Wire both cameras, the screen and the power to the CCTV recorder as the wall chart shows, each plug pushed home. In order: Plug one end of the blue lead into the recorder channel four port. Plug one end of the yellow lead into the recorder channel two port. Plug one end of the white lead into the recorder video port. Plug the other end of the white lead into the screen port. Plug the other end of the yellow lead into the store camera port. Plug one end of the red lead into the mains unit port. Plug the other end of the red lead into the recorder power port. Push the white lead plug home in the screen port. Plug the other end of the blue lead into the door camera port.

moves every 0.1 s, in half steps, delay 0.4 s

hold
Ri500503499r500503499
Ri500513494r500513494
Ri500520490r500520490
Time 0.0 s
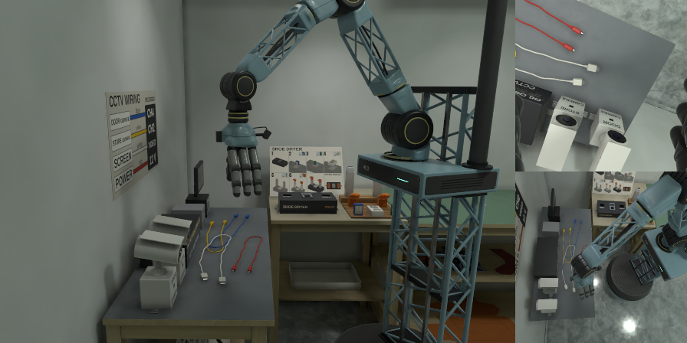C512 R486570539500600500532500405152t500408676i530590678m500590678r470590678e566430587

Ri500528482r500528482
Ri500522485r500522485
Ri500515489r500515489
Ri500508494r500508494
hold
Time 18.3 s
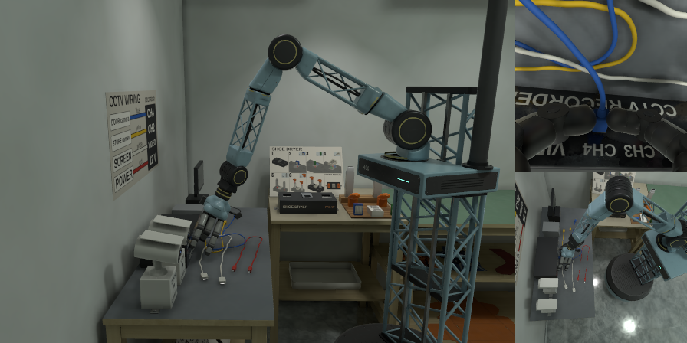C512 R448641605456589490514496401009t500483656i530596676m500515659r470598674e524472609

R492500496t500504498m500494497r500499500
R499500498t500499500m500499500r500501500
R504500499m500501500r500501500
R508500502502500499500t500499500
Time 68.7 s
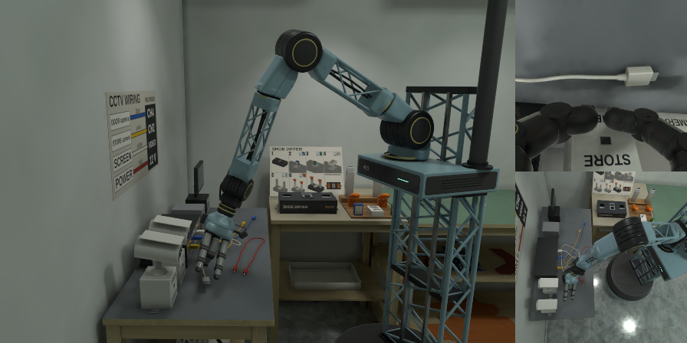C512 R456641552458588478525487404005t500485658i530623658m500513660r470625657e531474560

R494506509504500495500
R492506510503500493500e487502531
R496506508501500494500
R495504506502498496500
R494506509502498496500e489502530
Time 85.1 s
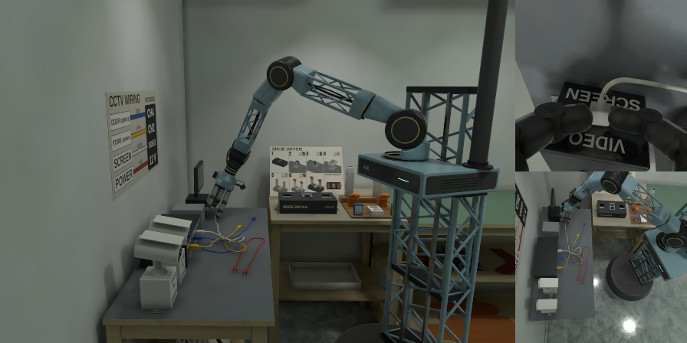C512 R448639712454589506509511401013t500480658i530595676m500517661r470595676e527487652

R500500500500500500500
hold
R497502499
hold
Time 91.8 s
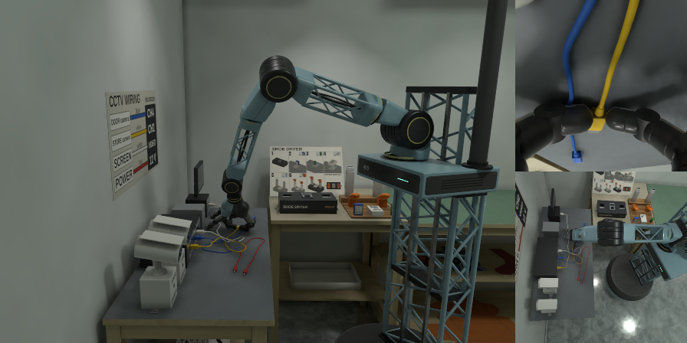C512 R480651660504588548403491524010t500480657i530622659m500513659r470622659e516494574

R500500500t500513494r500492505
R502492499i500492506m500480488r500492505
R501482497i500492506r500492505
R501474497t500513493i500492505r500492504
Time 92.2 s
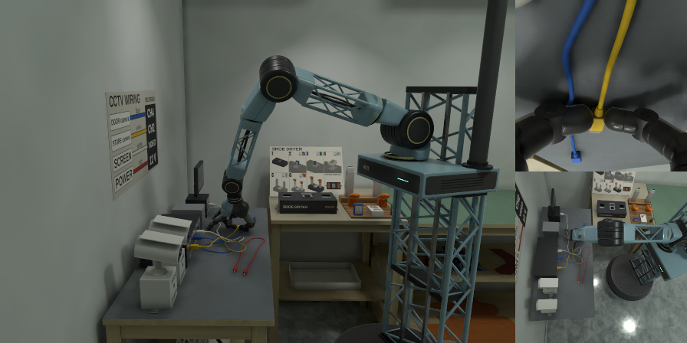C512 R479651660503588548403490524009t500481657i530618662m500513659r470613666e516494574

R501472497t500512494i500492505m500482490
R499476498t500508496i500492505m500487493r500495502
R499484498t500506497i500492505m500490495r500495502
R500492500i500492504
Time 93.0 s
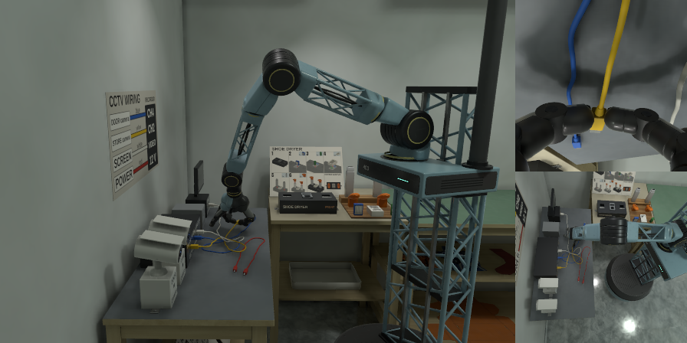C512 R479644659503588548403490524009t500481658i530603673m500513660r470596675e519488573

R501496497
R501492497500498500500
R503474493500492500500
R504450485499486498500
R508430473499478498500
R510426459499470498500t500507496m500489494r500501500
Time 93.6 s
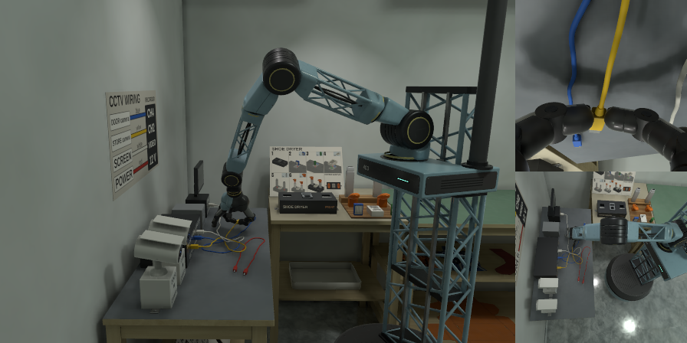C512 R479644659503588548403491524009t500481658i530594676m500513660r470594676e519488573

R514436442501462497500t500509496i500501500m500487493
R514454429501454497500t500510495m500485492
R516470418501448497500t500511494m500483490
R516476414501446497500t500512493m500481489
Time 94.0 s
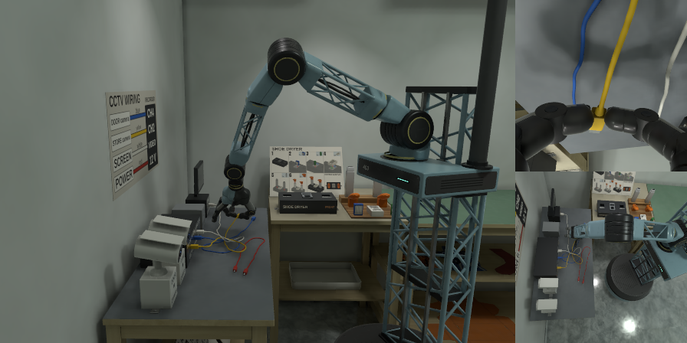C512 R480634656499588548401491514009t500481658i530594676m500513660r470594676e524479572

R515478412501446497500t500513493m500479488
R516478414499446496500
R516478414499446496500
R516478414501446497500m500480487
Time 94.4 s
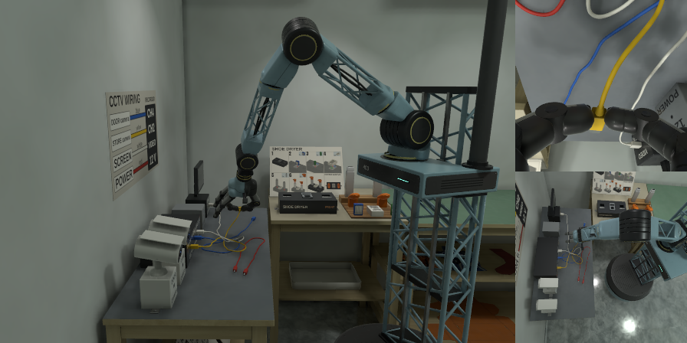C512 R482624642485588545402493482009t500481658i530595676m500513660r470595676e535465564

R515478412501446497500
R516478414501444497500
R513480416501446497500
R511484417501448497500
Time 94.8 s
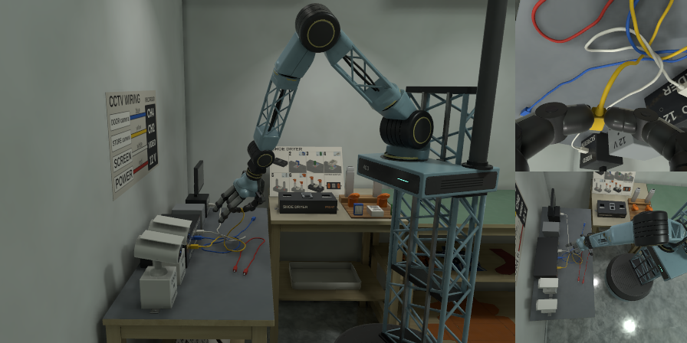C512 R485620626473588538414495449009t500481658i530595676m500513660r470595676e545457557

R500494420501456497500
R488508426499464498500
R474522428500472500500
R468532429500476500500
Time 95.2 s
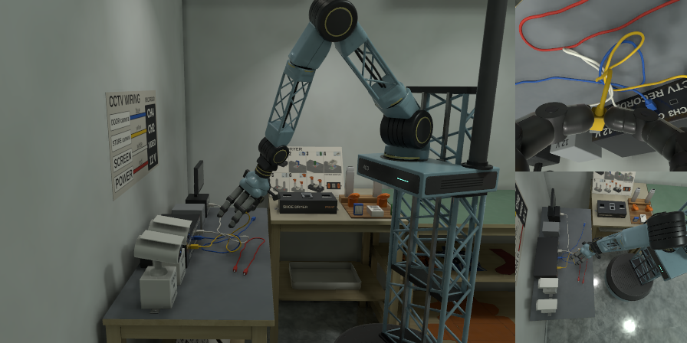C512 R488614605461589524445498417008t500481658i530595676m500513660r470595676e555450551

R467536431500478500500t500512493i500499501m500482488r500499500
R465536435500480500500t500510495m500484491
R463536433500480500500t500511493m500482489
R465536432500480500500t500510495m500484491
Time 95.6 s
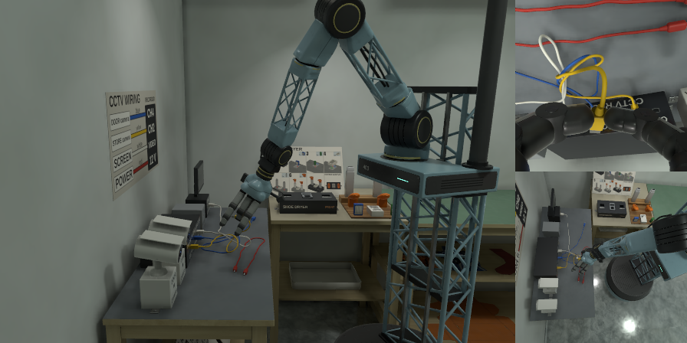C512 R486616589457589513470499405008t500481658i530595676m500513660r470595676e557450547

R465538432500478500500t500509495i500499500m500486492
R463536433500478500500t500510495m500484491
R465536432500480500500t500512494i500500499m500482489
R463534433500480500500t500513493m500481488r500501500
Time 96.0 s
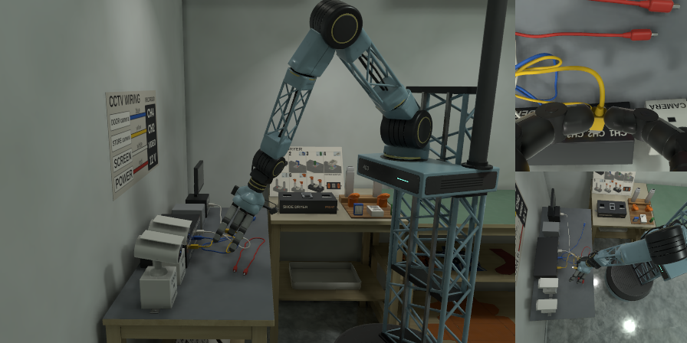C512 R478623574456589507484500401008t500481658i530594677m500513660r470594676e554458541

R464536437500482500500t500512493i500501500
R461532444500486500500t500513493
R464528459498492501500t500512493r500499500
R466518475498496501500t500513493
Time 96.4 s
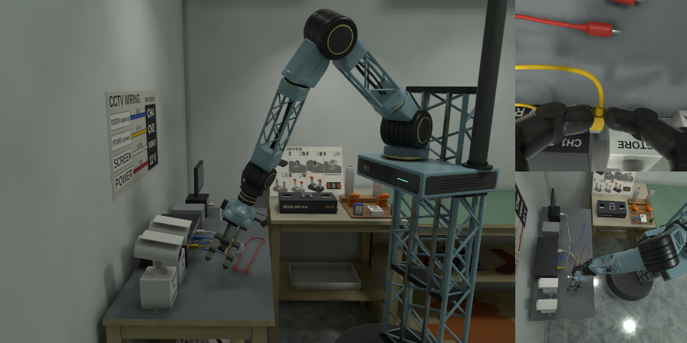C512 R471631559455590501500501400008t500481658i530593677m500513660r470594676e550465538

R474512491t500513492m500480487
R483504500t500512493m500482488
R493502500t500508495i500498500m500487492r500499501
R497500499t500506497m500490495
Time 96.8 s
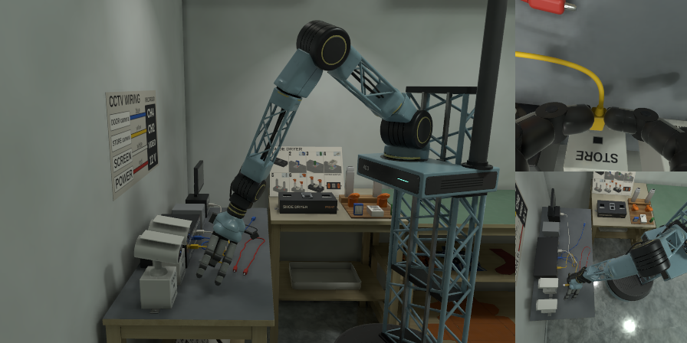C512 R463638548456590497510502400008t500481658i530595677m500513660r470594676e545473537

Ri500499500r500500501
Ri500501500r500501500
hold
hold
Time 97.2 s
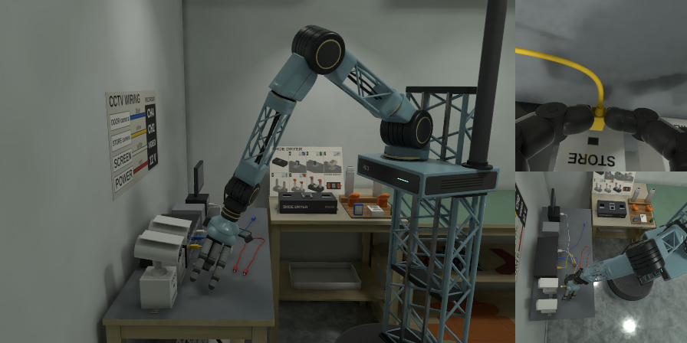C512 R459640546456590497510501401009t500481658i530594677m500513660r470593676e542475538

hold
hold
hold
hold
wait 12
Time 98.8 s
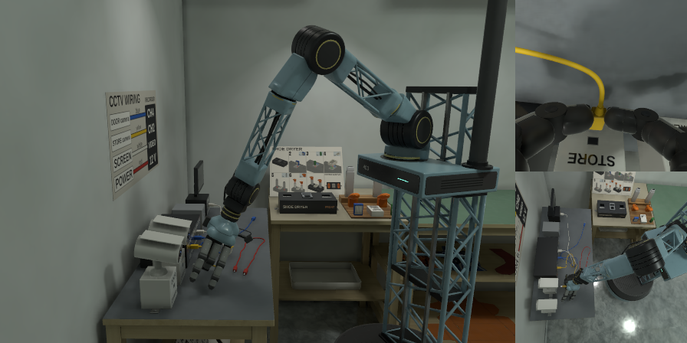C512 R459640547456590496510501401009t500481658i530594677m500513660r470594677e542475538

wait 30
R497500499
R490498500
R482498498499498498500
R477498499497498499500
R477498501t500507496i500501499m500489493
R480498499m500490494
R484498499
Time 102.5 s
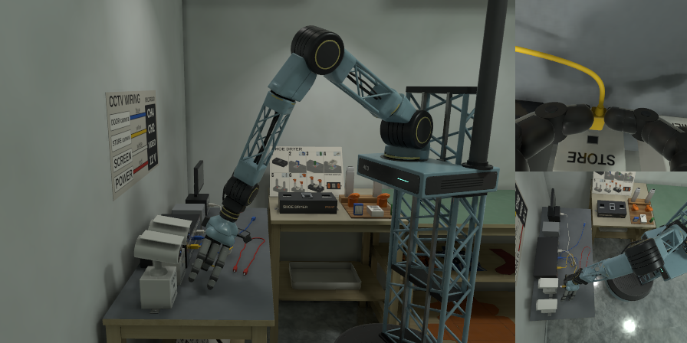C512 R458640546456590497510501401009t500481658i530594677m500513660r470594677e542475539

R487498499
R487498499t500506497
R488500501
R491500501
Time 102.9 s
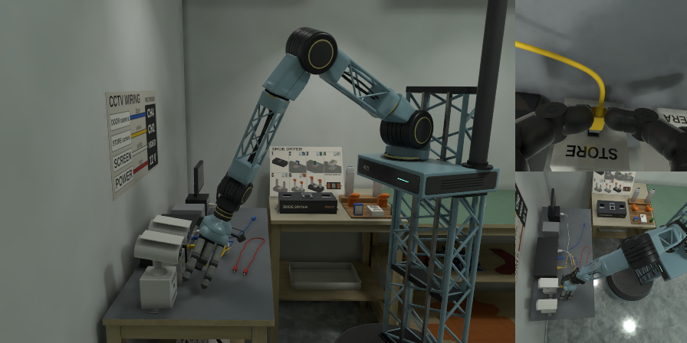C512 R454640546456590495511500401009t500481658i530594676m500513660r470594677e538475544

R494500499
Rt500508496m500488493
R497500499t500509495m500486492
Rt500510495m500484491
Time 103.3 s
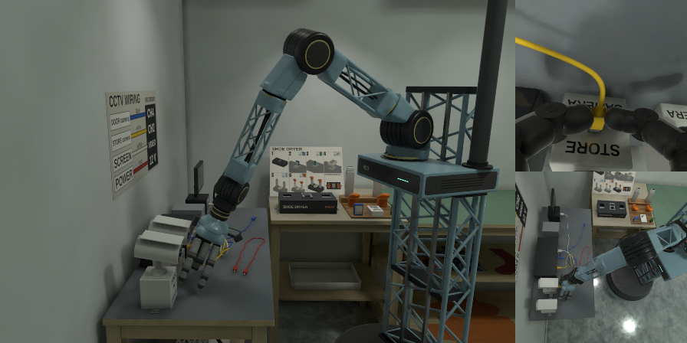C512 R451640546456590495511500401009t500481658i530594676m500513660r470594677e537475547

Rt500512494m500482489
Rt500513493m500480488
R497500499t500514492m500478486
R494500499t500515492m500476485
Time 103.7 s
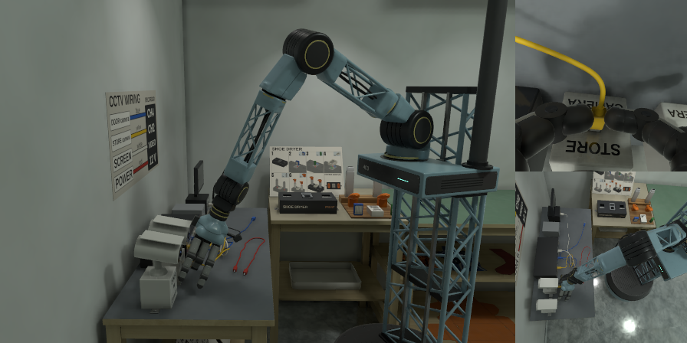C512 R451640546456590495511500401009t500481658i530594676m500513660r470594677e536475547

Rt500515491
R490500500
R487500499
R486500497500498500500
R484500499
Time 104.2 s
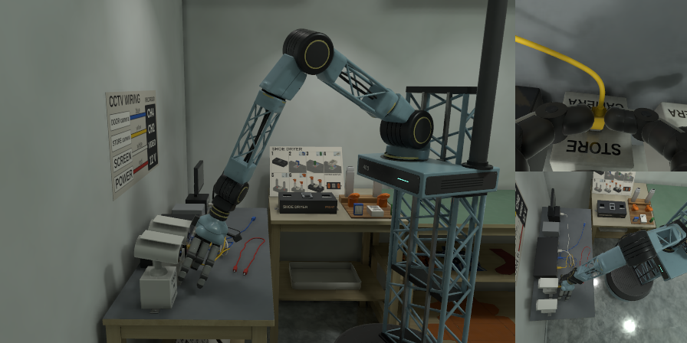C512 R450640546456590495511500401009t500481658i530594676m500513660r470594677e536475547

R482500498
R479500498498498501500
R476500497
R473500497
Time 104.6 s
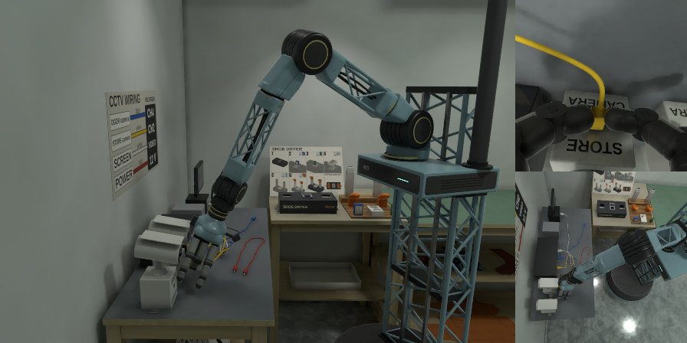C512 R449640546456590495511500401009t500481658i530594676m500513660r470594677e535475549

R473500497
R473500497
R473500497500504500500
R497502499500500500500
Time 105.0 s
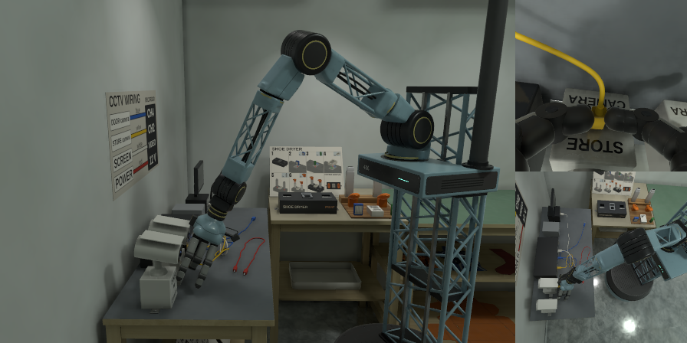C512 R449640547456590494513500401009t500481658i530594676m500513660r470594677e534476550

R498500497500502500500
hold
hold
hold
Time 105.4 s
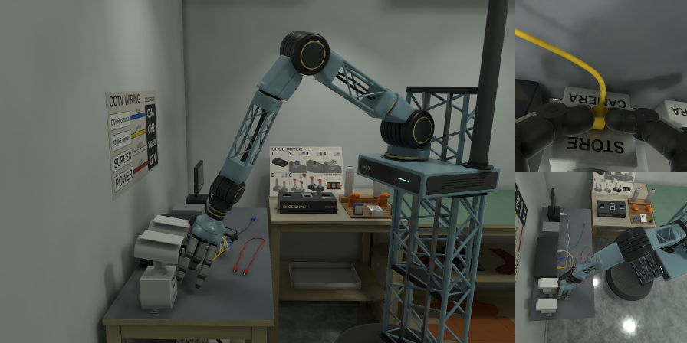C512 R448640547456590494515500401009t500482657i530594676m500513660r470595676e534476551

hold
R500500500500500500500
hold
hold
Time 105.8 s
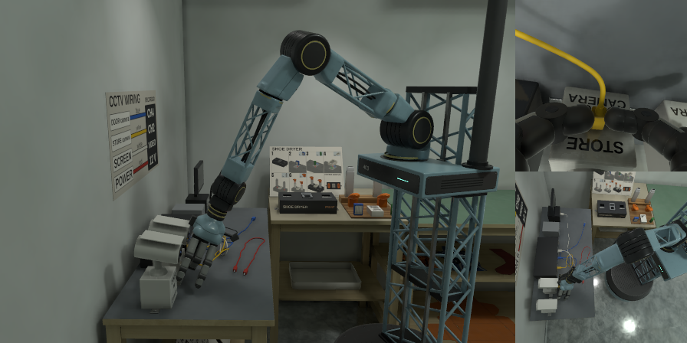C512 R448640547456589494515500401009t500481658i530594676m500513660r470595676e534476550

hold
hold
R500500500500500500500
hold
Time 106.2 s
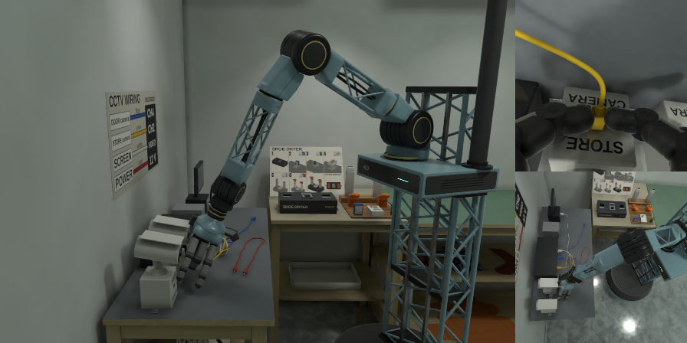C512 R448640547456589493515500401009t500481658i530594676m500513660r470595676e535476549

hold
hold
Rt500510495m500485492
R498500497500504500500t500502499m500497499
R497500495499506498500t500499500m500500501
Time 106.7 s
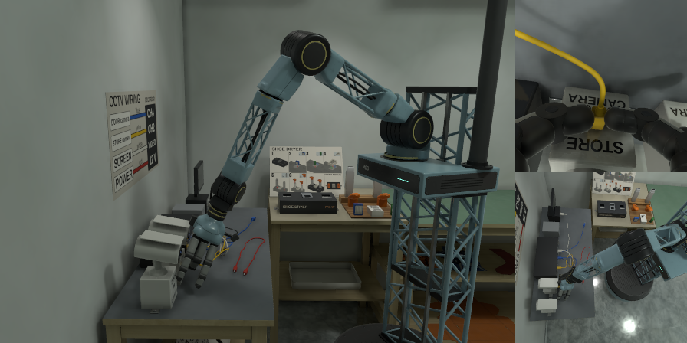C512 R448640547456589493515500401008t500481658i530594676m500513660r470595676e535476549

Rm500501500
Rt500499499r500501500
Rt500499500m500501499
R496498498500502500500t500496499i500502499m500504499r500503499
Rt500494500i500514493m500508499r500508496
R496500498t500495500i500520489r500523486
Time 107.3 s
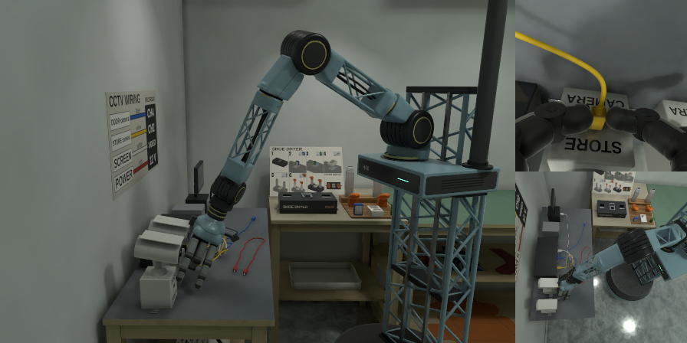C512 R448640546456590494513500401011t500480658i530594676m500515661r470594677e534476550

Rt500499500m500503500r500524485
Rt500501500i500515490r500521485
Rt500502500i500512491r500515488
R504500499i500509492r500508494
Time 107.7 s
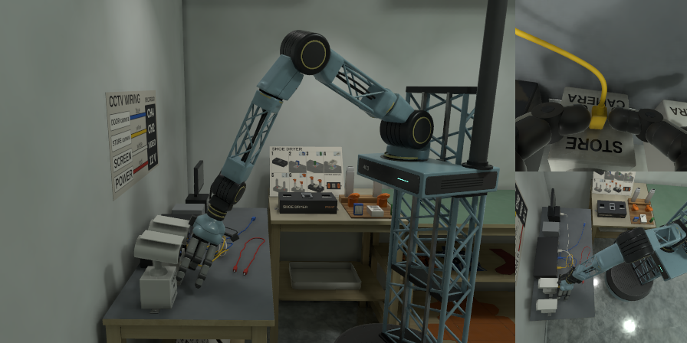C512 R448640546456590494514500401016t500478658i530595676m500517660r470595677e534475550

R507498500i500505495r500503497
R513494501i500503497
R521486502500498500500
R531482506500490500500
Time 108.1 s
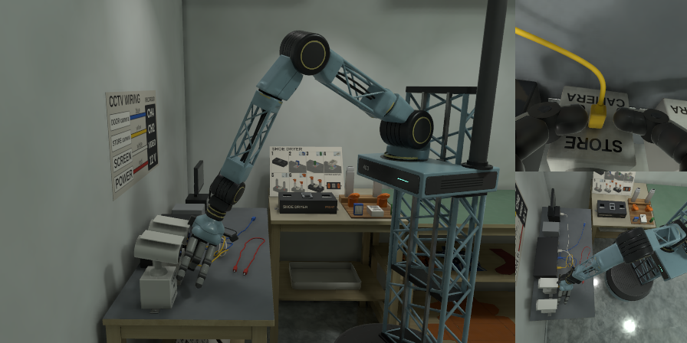C512 R448640546456590494513500401022t500476657i530619662m500521660r470621660e534476550

R539482514498476501500t500502499i500498502m500496498r500499502
R541488525497462499500t500501500i500500501m500499500r500501500
R544496533496450498500t500503499i500497503m500495498r500497503
R542500536495442496500t500500501i500501499m500501501r500500499
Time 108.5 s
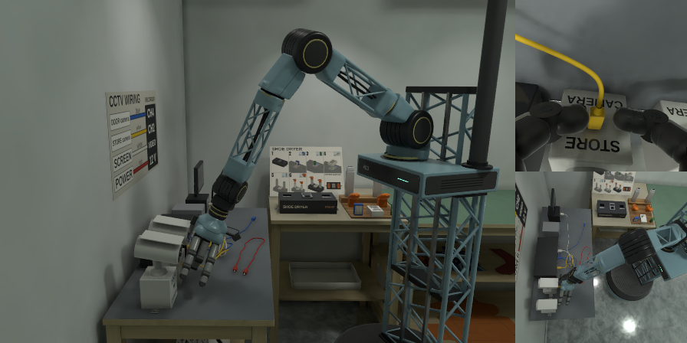C512 R450639546456590494513500401021t500477658i530624657m500521660r470624657e536474549

R543506538493438497500
R544506540493438497500r500505496
R544506540495436496500r500505496
R543504538495436493500e477510555
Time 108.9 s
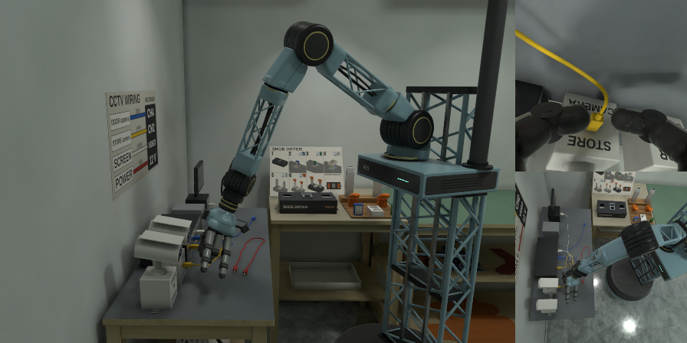C512 R458636549458589485533499405019t500478657i530624657m500519659r470625657e536469555

R543506538495436493500
R542508536495438493500
R541508538497438495500
R537506533498440494500
